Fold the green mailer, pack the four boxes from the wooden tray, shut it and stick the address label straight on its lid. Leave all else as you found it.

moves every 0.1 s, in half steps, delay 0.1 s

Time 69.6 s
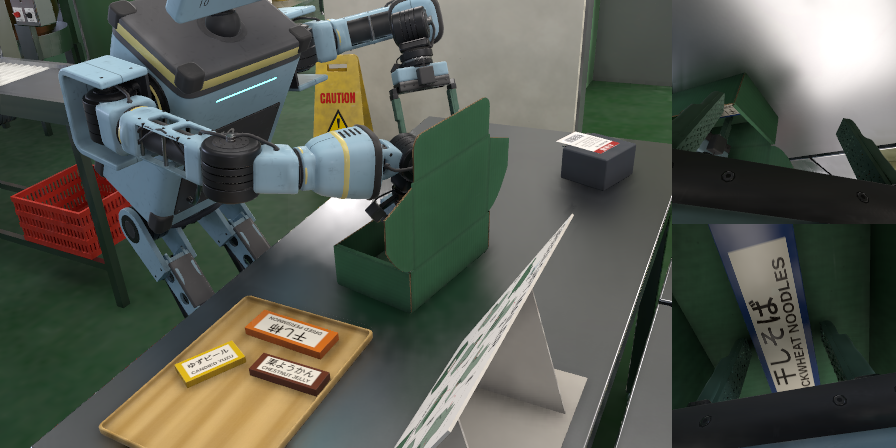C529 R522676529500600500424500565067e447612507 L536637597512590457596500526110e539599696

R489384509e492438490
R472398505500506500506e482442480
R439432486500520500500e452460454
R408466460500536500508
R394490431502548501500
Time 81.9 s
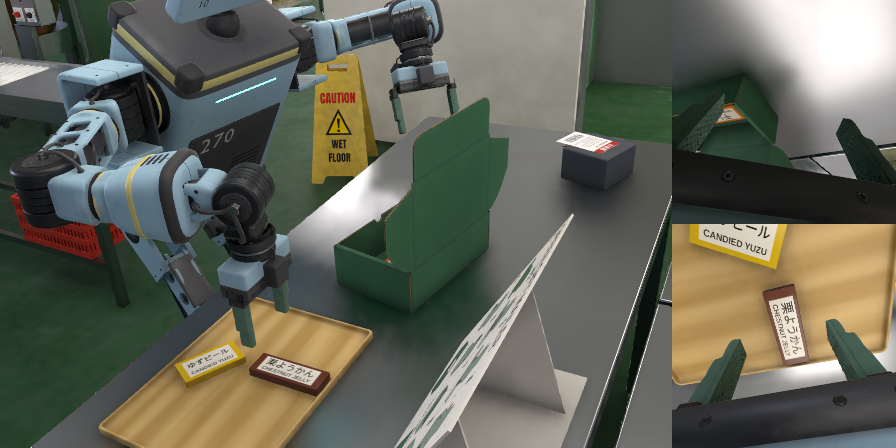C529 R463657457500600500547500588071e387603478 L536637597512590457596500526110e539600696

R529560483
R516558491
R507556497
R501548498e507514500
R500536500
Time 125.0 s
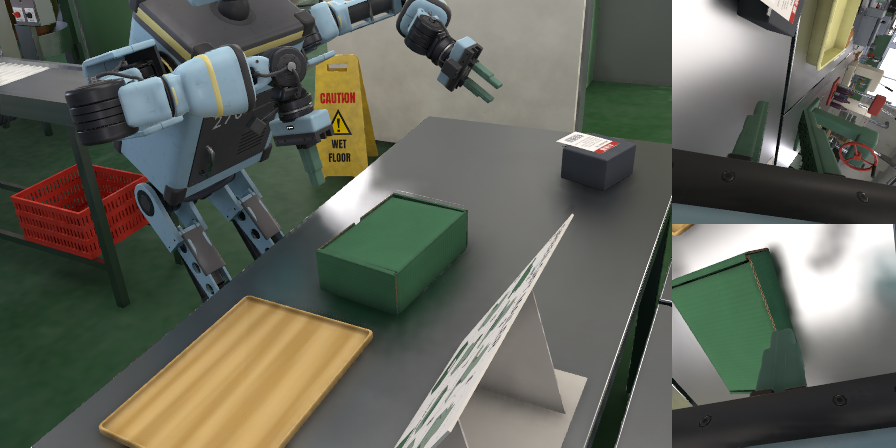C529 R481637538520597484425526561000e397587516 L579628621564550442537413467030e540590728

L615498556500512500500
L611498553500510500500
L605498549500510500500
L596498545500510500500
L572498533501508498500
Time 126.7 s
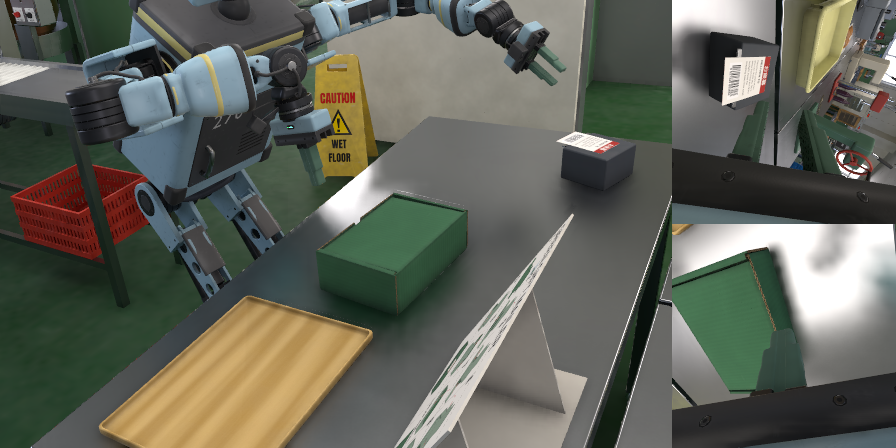C529 R481637538520597484425526561000e397587516 L615627638556550434533413462030e537594735

L492564490490500490500
L490572490490502490500
L490558490490502490500
L490552490490502493500
L492552490490502493500
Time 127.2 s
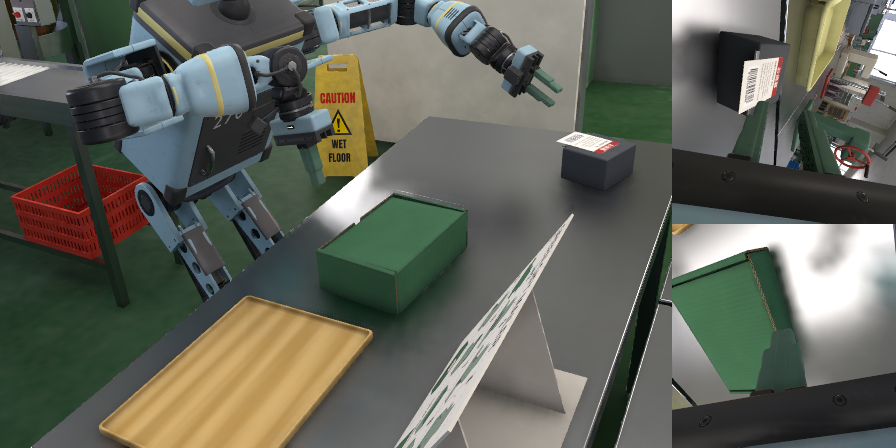C529 R481637538520597484425526561000e397587516 L614640636559541430526409469030e537600736

L498552489491500491500
L500554486491500491500
L512546476495500494500e507550476
L523536467497500498500e515534461
L526520467e516522460
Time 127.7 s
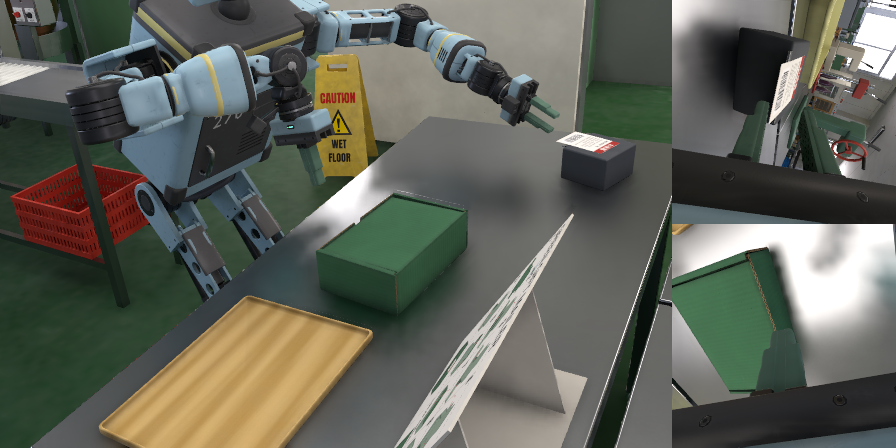C529 R481637538520597484425526561000e397587516 L613654632561532427521405476030e538615733

L521512473e513512468
L519504477e512502472
L518504478e512500472
L512502486e508500481
L505500493
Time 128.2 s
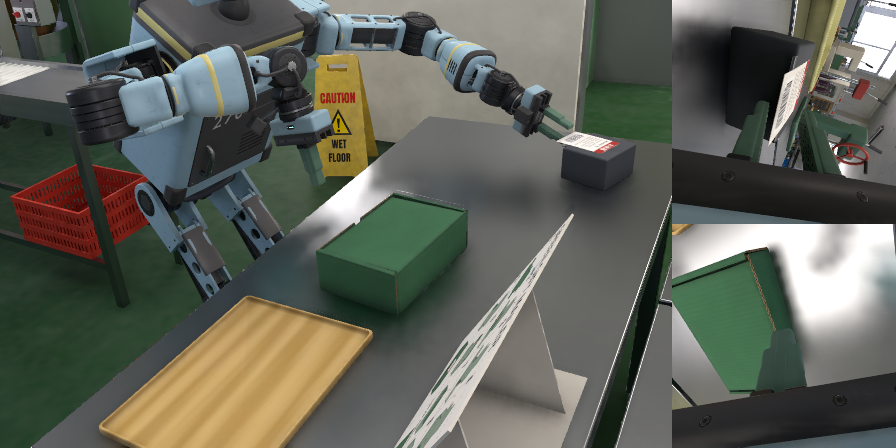C529 R480637538520597484425526561000e397587516 L619657624561531427520405476030e542618724

hold
hold
hold
hold
L500500500500500500470
hold
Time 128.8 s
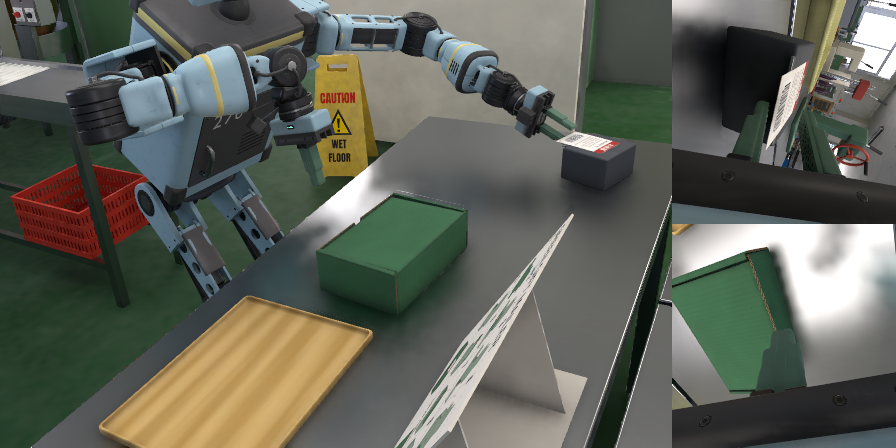C529 R481637538520597484425526561000e397587516 L620657623561531427520405476029e542618723

hold
hold
L499504502
hold
hold
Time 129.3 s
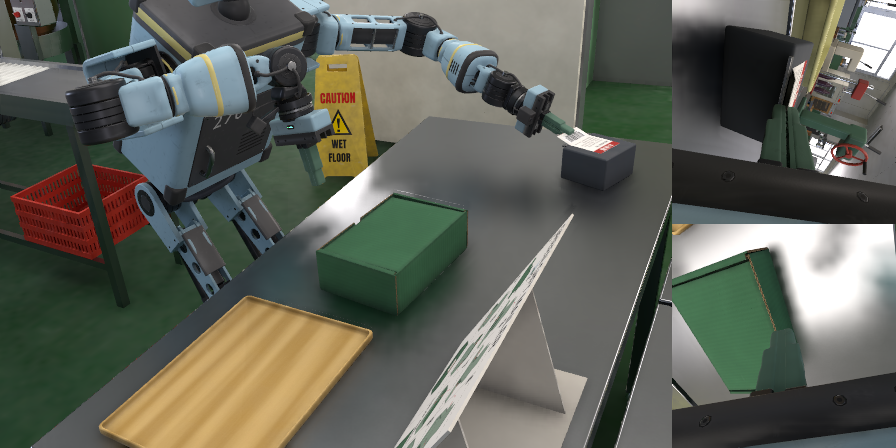C529 R481637538520597484425526561000e397587516 L620657623561531427520405477000e542618723

R512502494 L495484507
R524502490498500499500 L491464513
R528502491498498496500 L485444519
R528502491498498496500 L482434519
R528504488 L482430519
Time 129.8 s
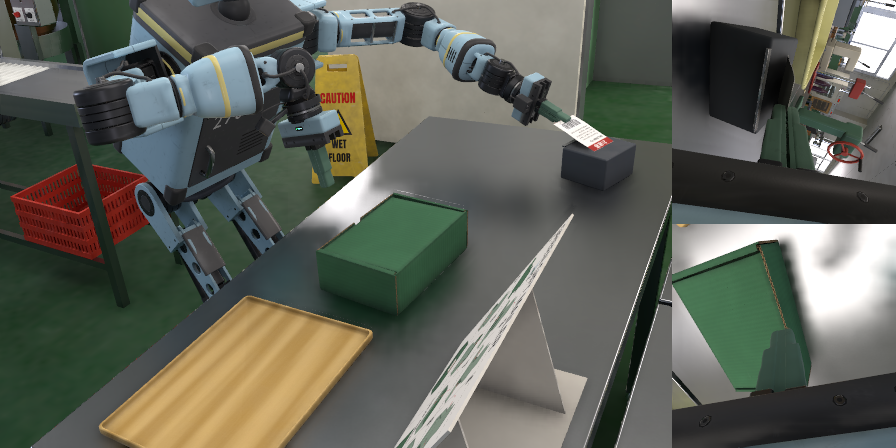C529 R485637536522596483425528560000e400588516 L618648626561531427520405477000e542612727

R529504486497498498500 L480430518
R529504486 L465434505500500500500
R528502488498500496500 L449444486500498500500
R528502488498500496500 L430468456500496500500
R528504488 L419490431500494500500e514500473
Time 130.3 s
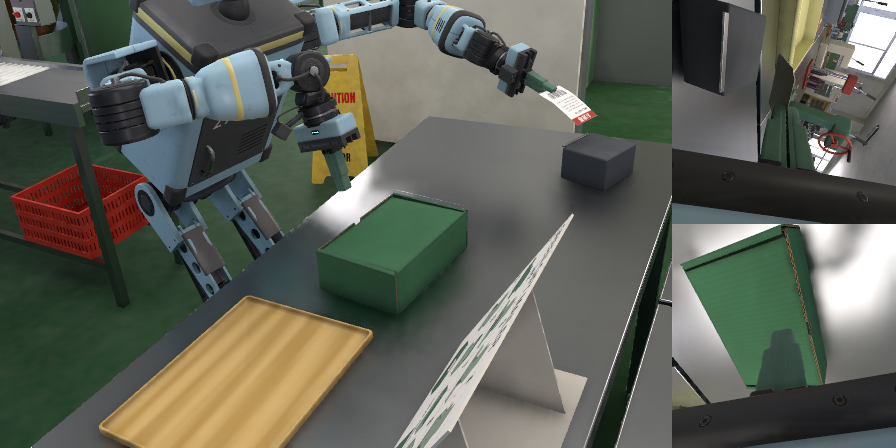C529 R493638533524595482425530559000e405589517 L608631627562531428520405477000e538601734

R528504488498498499500 L415504419500494500500e522502454
R530504489497498498500 L416502417498494499500e526502442
R528504488 L415504419500494500500
R528502488498500496500e515496506 L415502419500494500500
R529502486498498496500 L414506418500494500500
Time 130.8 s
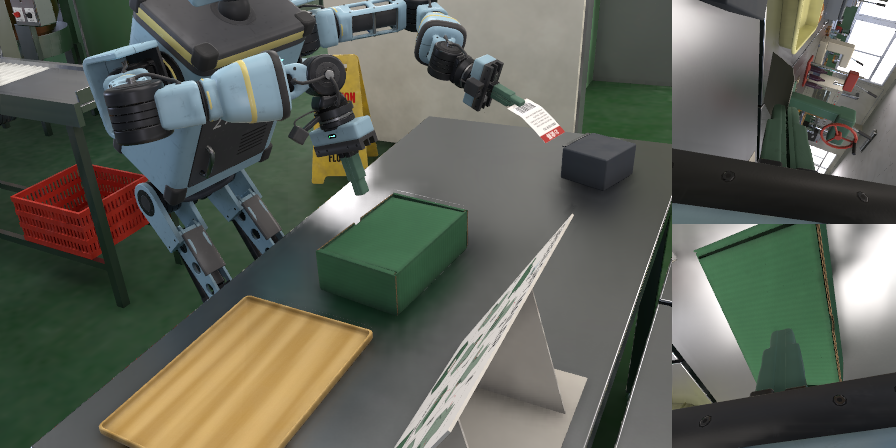C529 R501639529526595480425533558000e411590518 L585632605566531431522405477000e544601721

R528502488498498496500 L414504418498494499500
R530504489 L415506419500494500500e514504395
R530504489497500498500 L415504419500494500500e507498385
R528504488497498498500 L415504419500494500500e500500385
R526504487 L416506422500494500500e489508380
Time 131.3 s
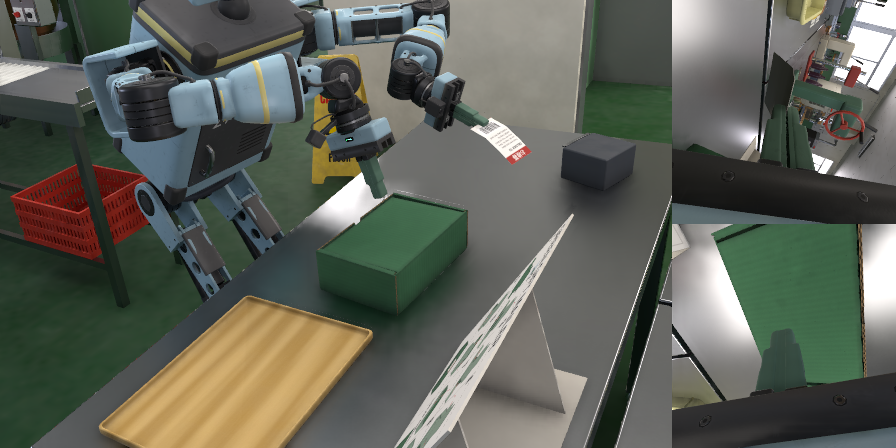C529 R509640526529593478425536556000e416589520 L561633583570531435523405479000e549602694

R528502488498498496500 L412504419500494500500e480508379
R528504488 L414504420500494500500e470508382
R530502489498500496500 L412504419500494500500e459510381
R530502489 L415504419500494500500e448510383
R528504488497498498500 L415506419500494500500e440512390
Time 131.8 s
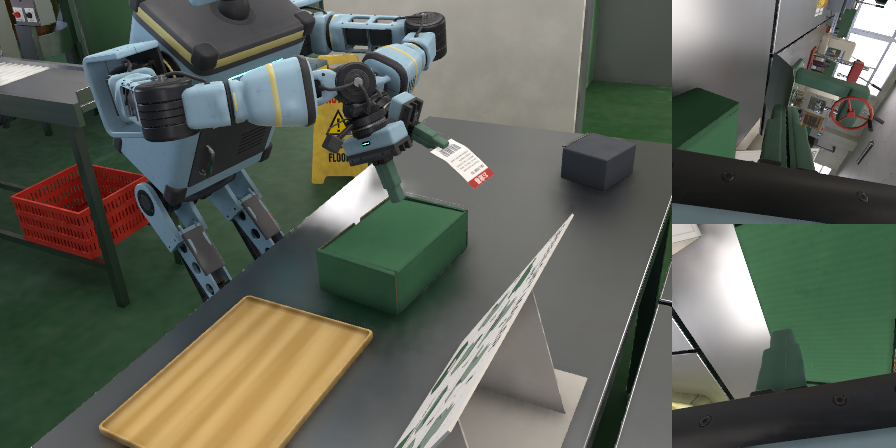C529 R517641523531592477426539555000e422591523 L538634561573531439524405480000e542605661

R528504488497498498500 L414504420500494500500e433512397
R528504488 L414506420500494500500e425512404
R528502488500500497500 L414506420500496500500e414512406
R528502488498498496500 L412504419500496500500e407512416
R527502489 L419502427500496500500e405510424
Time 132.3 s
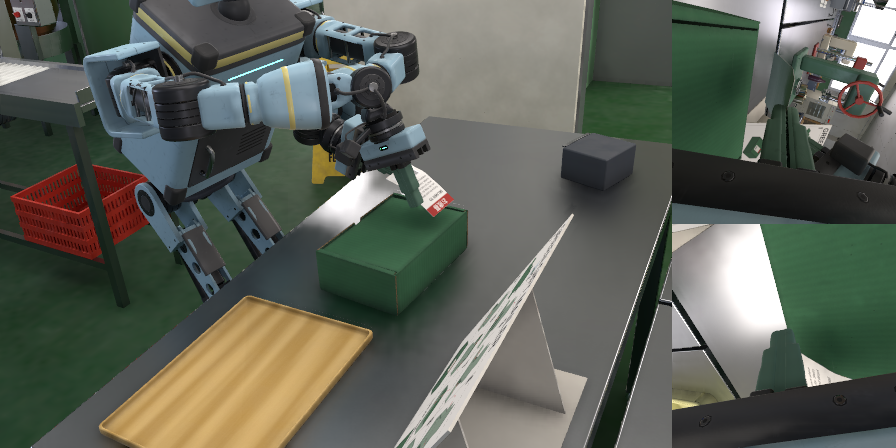C529 R525642520533591476426541554000e428592526 L515636540576531443525405482000e523608633

R517502493 L449502455500496500500
R506502499498500499500
hold
hold
hold
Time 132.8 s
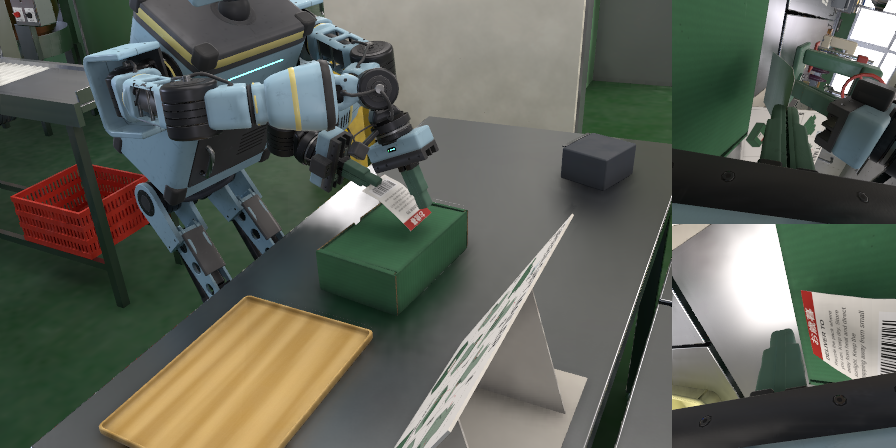C529 R528642519534591475426542552000e431593527 L506636532578531445525405482000e509609623

hold
R500500497 L501498498
hold
hold
hold
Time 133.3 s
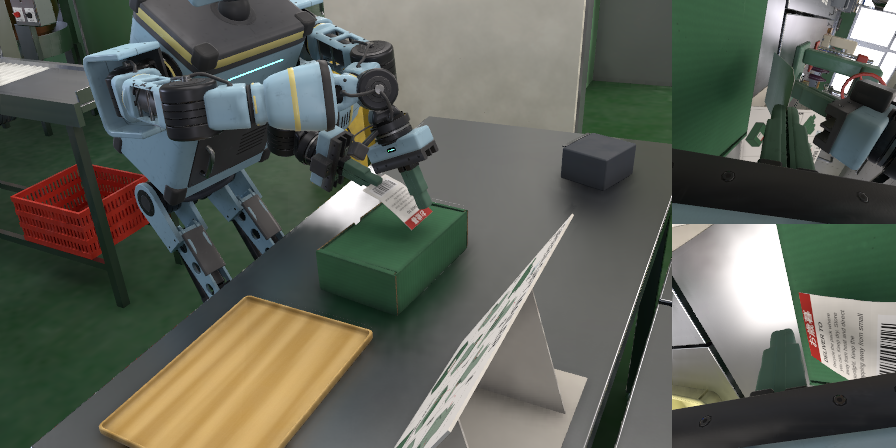C529 R527642518534591475426542552000e430593527 L506636531578531445525405482000e510609623

R495508494 L496522495
R488516489 L492544490
R486524492 L494546491
R490526500 L498534496
R494528505 L499528502
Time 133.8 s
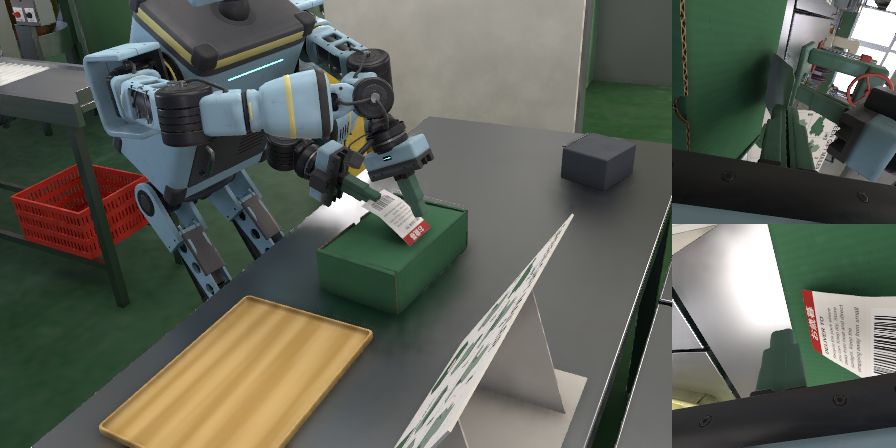C529 R525646517534591475426542552000e429595526 L505644530578531445525405482000e507613622

R493526507 L498526503
R491526506 L495526504
R494526505 L491528506
R494524505 L491528506
R495520504 L492524504
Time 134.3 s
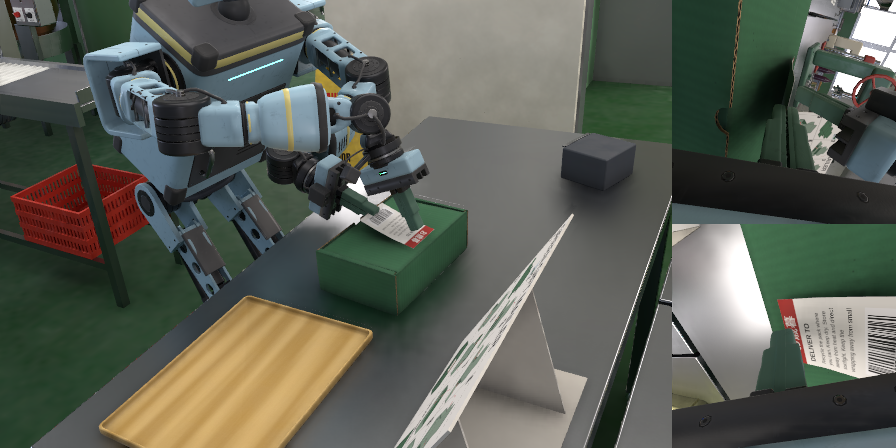C529 R523653519534591475426542552000e427598524 L504651531578531445525405482000e506618622

R496518502 L495516504e497502500
R497516500 L496510502
R500512500
R500510500
R500508500
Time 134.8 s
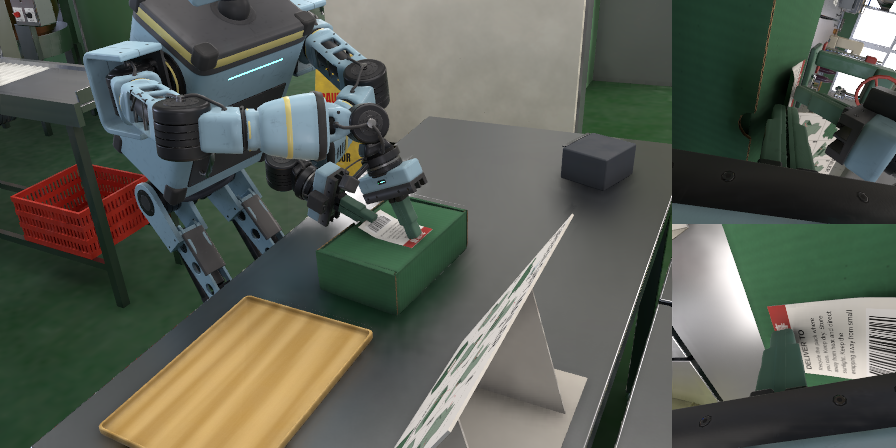C529 R523657519534591475426542552000e426600524 L503654531578531445525405482000e505619622

hold
hold
L499500502500500500510
L499498502500500500511
L499496502
R501506498 L500496500500500500505
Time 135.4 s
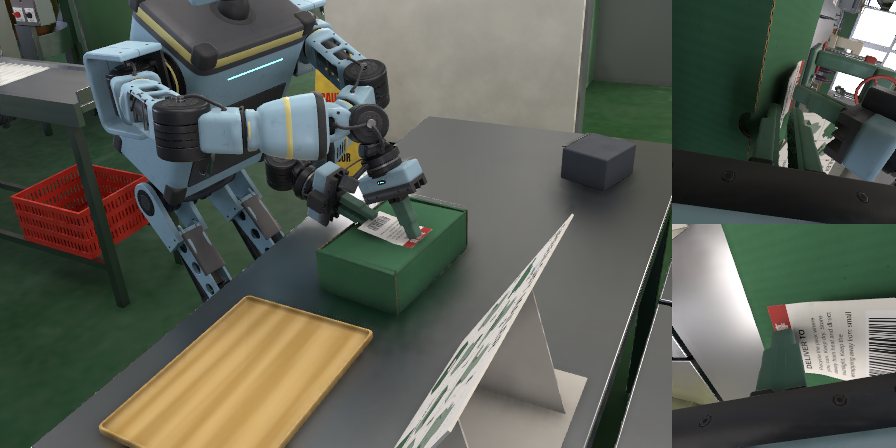C529 R523657519535590475426543552000e426600524 L503654532578530445525405483011e505619622

L501492498
L500494500502500501505
L500496500
L499498502500500500500
L485498511
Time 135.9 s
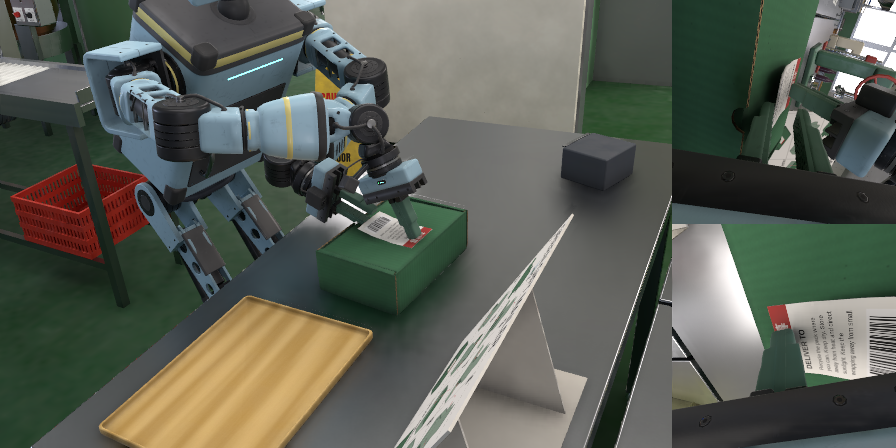C529 R523657519535591475426542552000e426600524 L503652532578531445525405482021e506619622

L467496523
L458492529
R500504500 L459486530500500500509
R496496502 L468472532e504480498
R490486508e491484496 L482458536e517472504
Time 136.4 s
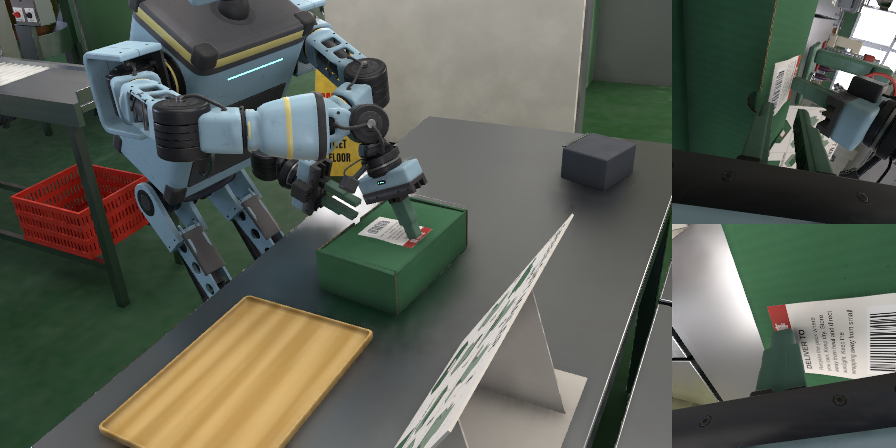C529 R523657519535591475426542552000e426600524 L494650538577531445525405482026e505619622

R475482519 L516460550500500503500e544478524
R463490528 L550474562502502504500e571482545
R473510521 L569482565504502505500e581484559
R489524509 L573486566504500505500e577482564
R497520500 L573486566504500505500
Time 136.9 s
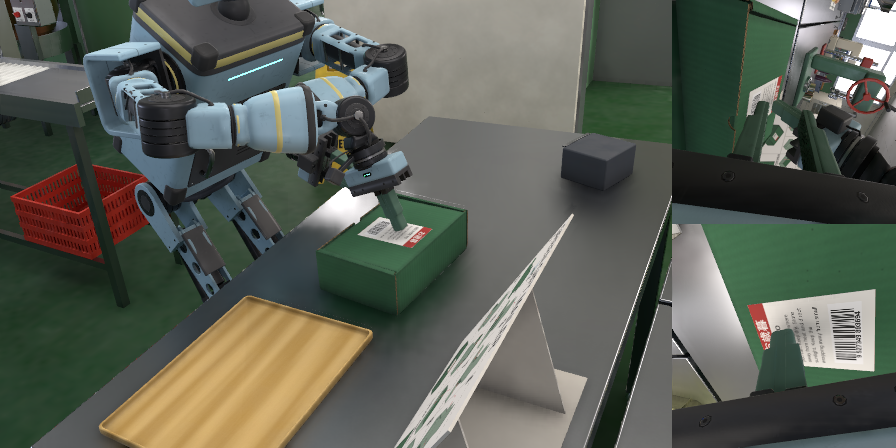C529 R516655524535591475426543552000e421598521 L500642552576534444527406480030e519613630

R499506502 L571486566505502503500
R496494502 L571484566503502502500
R491484506 L571484566502500504500
R480482515 L569484565504500505500e553480588
R468492524 L569486565504502505500e547476594
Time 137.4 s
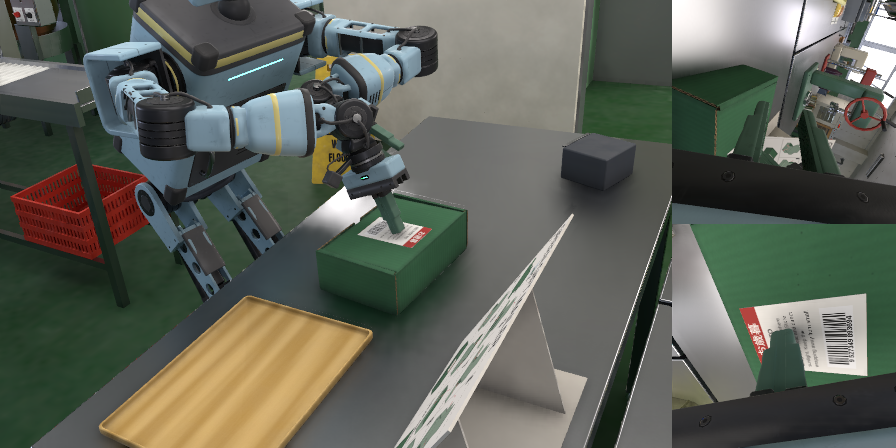C529 R515656524534591475426542552000e420598521 L520638570574538444531408477030e537609652

R476510517 L569486565e541480599
R490522508 L569486565503502502500
R496520502 L571486566504502505500
R499506502 L571486566504502505500
R496492502 L569484565504502505500e509482609
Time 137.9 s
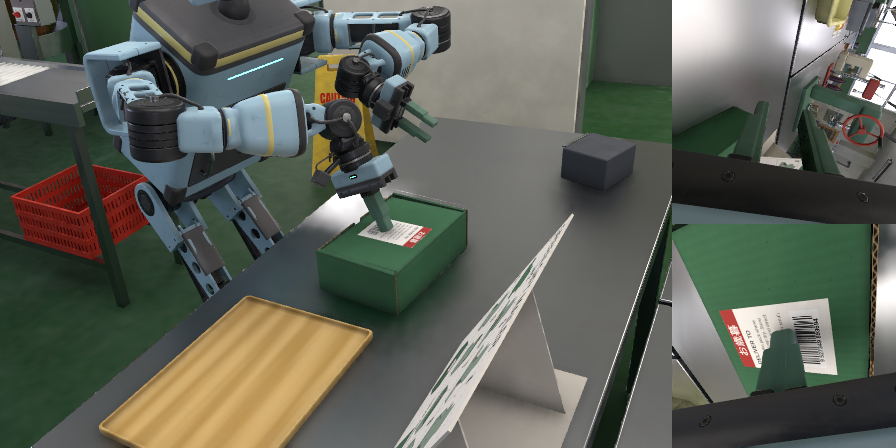C529 R510657528535591475426542552000e417598519 L538634588571543444534410473030e547604679

R491482506 L569486565e502482609
R481480513 L570484568503500502500
R470492523 L568486567504502505500
R476510517 L569484565504502505500
R490522508 L564486562505502503500
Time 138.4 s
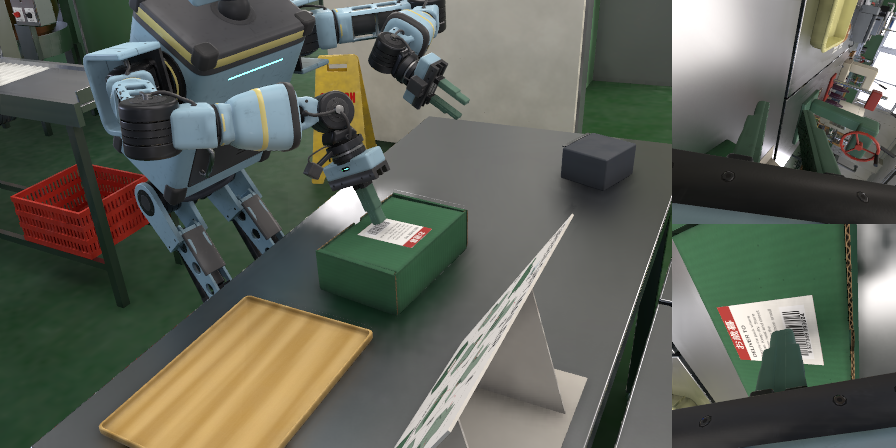C529 R506655531535591476426542552000e414597518 L557630606568548444537412470030e547601709

R499520502 L540492537
L515498513
hold
hold
R497472500
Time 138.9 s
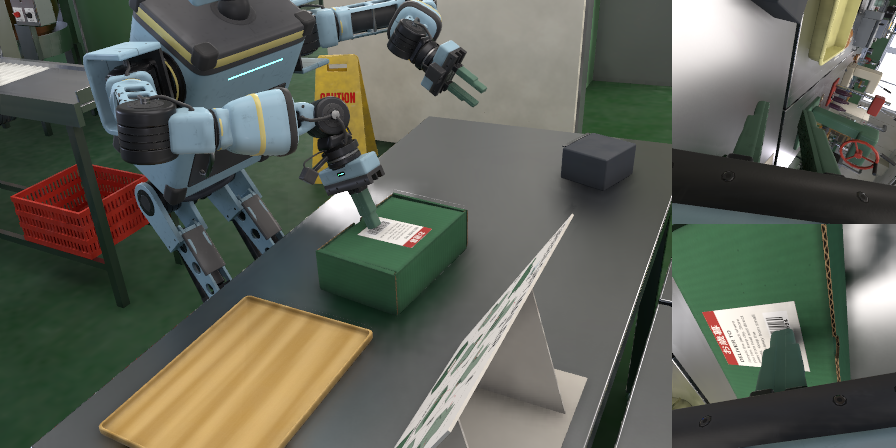C529 R505658532535591476426542552000e413598518 L566628615567550444538413468030e544601721

R496442502500500500510
R489430505502502501508e490460500
R475434507502502504526
R449444511506504509500
R425458516511506512540
